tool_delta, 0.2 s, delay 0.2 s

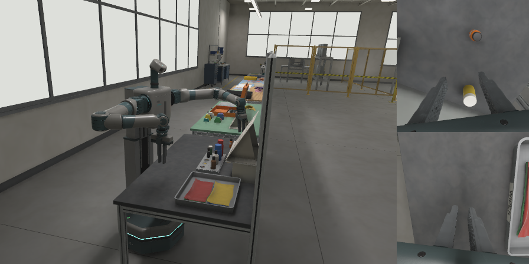R -202 674 1589, -1 100 0, 91 0 -41, 20. L 389 681 2285, 11 99 4, -32 0 95, 63. Base. Camera 832, 1 29 96, 100 -3 0

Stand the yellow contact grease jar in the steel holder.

R500500500 L409506551503498521500 B500500500
